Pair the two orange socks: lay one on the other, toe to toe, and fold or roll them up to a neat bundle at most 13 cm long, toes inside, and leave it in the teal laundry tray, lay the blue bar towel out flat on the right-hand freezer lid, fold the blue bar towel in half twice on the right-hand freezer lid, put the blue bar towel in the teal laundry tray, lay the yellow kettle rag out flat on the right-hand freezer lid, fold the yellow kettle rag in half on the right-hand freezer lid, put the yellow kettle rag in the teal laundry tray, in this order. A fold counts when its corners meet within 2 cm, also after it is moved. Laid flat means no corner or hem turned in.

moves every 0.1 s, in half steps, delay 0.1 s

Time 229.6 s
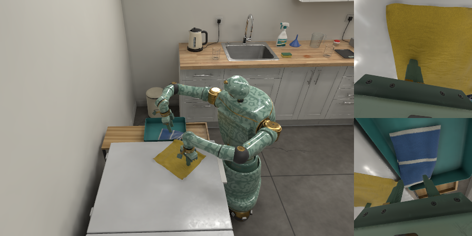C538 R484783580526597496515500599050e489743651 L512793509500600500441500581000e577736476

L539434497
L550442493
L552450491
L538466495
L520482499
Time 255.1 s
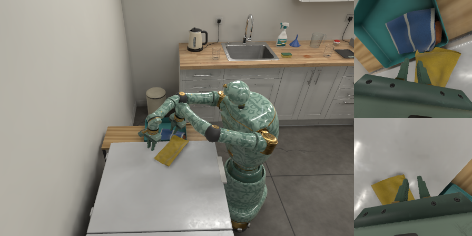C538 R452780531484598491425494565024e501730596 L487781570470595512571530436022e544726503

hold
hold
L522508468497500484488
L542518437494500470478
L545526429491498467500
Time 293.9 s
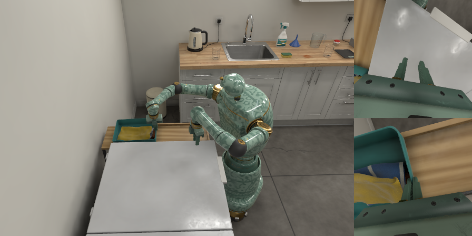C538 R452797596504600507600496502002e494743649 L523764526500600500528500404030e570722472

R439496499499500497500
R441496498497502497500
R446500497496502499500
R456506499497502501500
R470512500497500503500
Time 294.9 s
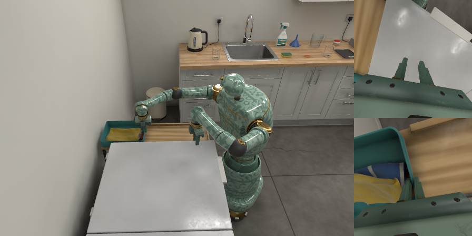C538 R434801596500600500600500501011e494746638 L523764526500600500528500404030e570722471

R502482501500500500508
R504464501
R504448500500500500503
R511434500
R521426501500500500509
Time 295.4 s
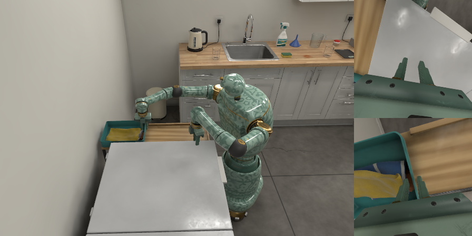C538 R435791596500600500600500501022e494740639 L523764526500600500528500404030e570722471

R537420503
R552420504500500500509
R558424504
R554432503
R538452501
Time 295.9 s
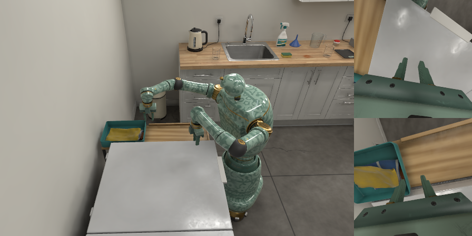C538 R447771596499600500600501501040e496730649 L523764526500600500528500404030e570722471

R519476501
hold
R502498501
hold
hold
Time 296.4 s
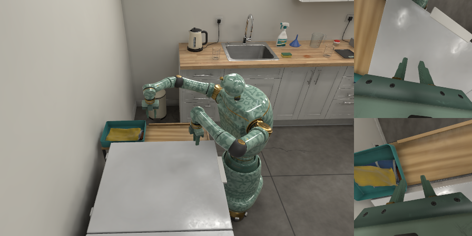C538 R450768596500600500600500501040e496728650 L523764526500600500528500404030e570722471

hold
hold
hold
hold
hold
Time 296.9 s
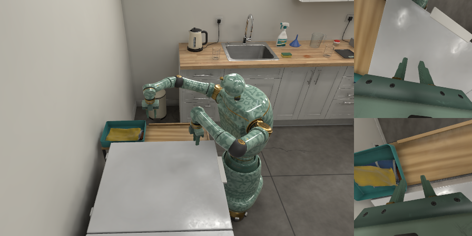C538 R450768596500600500600500501040e496728650 L523764526500600500528500404030e570722471

done
